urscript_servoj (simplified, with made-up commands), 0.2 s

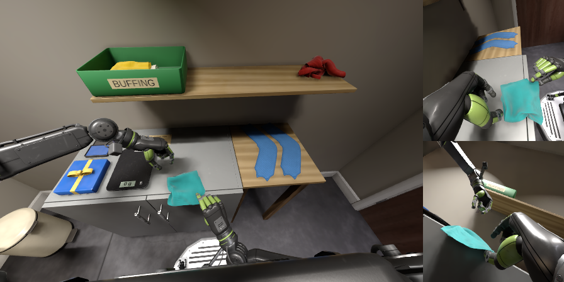R joints -3 29 -72 101 -122 -55 128, 301 26 816, 83 47 -32, 28 15 95, 16, tips 15 25 124, 15 69 125, 6 43 74, -10 40 66, -21 40 59. L joints 83 60 -94 109 113 -48 -20, 404 146 923, -25 -17 -95, -47 88 -3, 16, tips 14 -25 124, 15 -69 125, 6 -43 74, -10 -40 66, -22 -39 59. Torso joints 411. Base. Camera 99 -5 1379, 67 -5 -74, -8 -100 0
right: servoj([-0.0519, 0.5007, -1.2492, 1.7707, -2.1256, -0.9610, 2.2316])
right: rq_move(212)
right: set_thumb([0.015, 0.025, 0.124])
right: set_index([0.015, 0.069, 0.125])
right: set_middle([0.006, 0.043, 0.074])
right: set_ring([-0.010, 0.040, 0.066])
right: set_little([-0.021, 0.040, 0.059])
left: servoj([1.4511, 1.0540, -1.6447, 1.9107, 1.9656, -0.8421, -0.3421])
left: rq_move(212)
left: set_thumb([0.014, -0.025, 0.124])
left: set_index([0.015, -0.069, 0.125])
left: set_middle([0.006, -0.043, 0.074])
left: set_ring([-0.010, -0.040, 0.066])
left: set_little([-0.022, -0.039, 0.059])
set_torso([0.411])
set_base([0.000, 0.000, 0.0000])

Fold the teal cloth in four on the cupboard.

right: servoj([-0.0497, 0.4993, -1.2507, 1.7628, -2.1277, -0.9654, 2.2371])
right: rq_move(220)
right: set_thumb([0.015, 0.027, 0.125])
right: set_index([0.015, 0.066, 0.125])
right: set_middle([0.006, 0.044, 0.074])
right: set_ring([-0.011, 0.040, 0.066])
left: rq_move(211)
left: set_thumb([0.015, -0.025, 0.124])
left: set_little([-0.021, -0.039, 0.059])
